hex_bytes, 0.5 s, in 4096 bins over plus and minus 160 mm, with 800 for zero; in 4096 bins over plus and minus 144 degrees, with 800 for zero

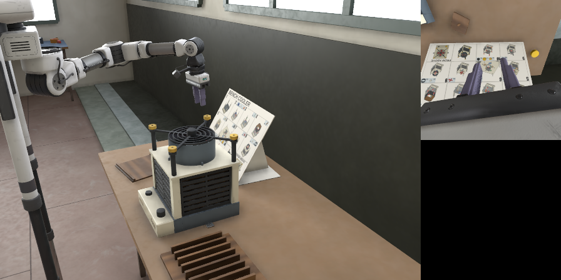R -52 456 1464, 7 100 4, -54 0 84, 34. Base. Camera 725, -1 40 92, 100 2 0

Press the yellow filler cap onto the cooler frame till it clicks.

531CA6AE37F475E7C698C800800800
